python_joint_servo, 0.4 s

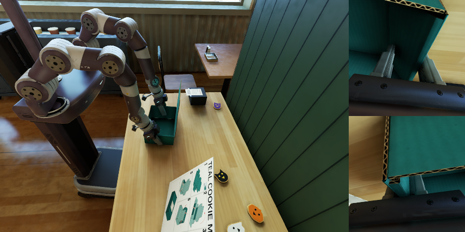R joints -13 49 37 89 14 -24 -3, 494 -108 803, 47 1 -88, -3 100 0, 15. L joints -10 36 48 79 49 -1 -38, 490 114 832, 30 -4 -95, -1 100 -5, 46. Torso joints 763. Base. Camera 598 -668 1545, -4 72 -69, 100 9 3
right.servo_j([-0.235, 0.849, 0.649, 1.560, 0.249, -0.411, -0.051])
right.gripper.move(0.015)
left.servo_j([-0.179, 0.637, 0.838, 1.371, 0.863, -0.019, -0.665])
left.gripper.move(0.046)
torso.move(0.763)
base.move(0.000, 0.000, 0.000)

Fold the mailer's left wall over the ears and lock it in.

right.servo_j([-0.234, 0.852, 0.650, 1.557, 0.245, -0.415, -0.050])
right.gripper.move(0.014)
left.servo_j([-0.223, 0.507, 1.197, 1.113, 0.820, -0.138, -0.585])
left.gripper.move(0.043)
